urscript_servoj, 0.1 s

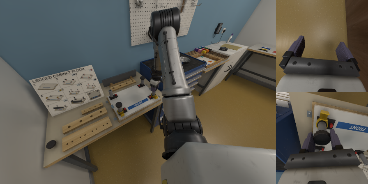R joints -15 134 -81 111 21 24 109, 77 -679 967, -1 0 -100, 53 85 0, 45. L joints 24 -11 138 48 6 9 140, 74 360 392, -31 44 -84, 93 31 -19, 94. Torso joints 337. Base. Head -85 44. Camera 167 -82 1490, 6 -72 -69, -100 -9 0
servoj([-0.2581, 2.3454, -1.4222, 1.9344, 0.3641, 0.4163, 1.8974]) # right
rq_move(132) # right
servoj([0.4213, -0.1900, 2.4075, 0.8401, 0.1018, 0.1509, 2.4363]) # left
rq_move(0) # left
set_torso([0.337])
set_base([0.000, 0.000, 0.0000])
set_head([-1.4823, 0.7677])

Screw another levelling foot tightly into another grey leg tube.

servoj([-0.3580, 2.3574, -1.4108, 1.9344, 0.5704, 0.4485, 2.2185]) # right
rq_move(147) # right
servoj([0.4234, -0.1918, 2.4083, 0.8436, 0.1018, 0.1494, 2.4360]) # left
set_base([0.000, 0.000, -0.0001])
set_head([-1.4803, 0.7690])
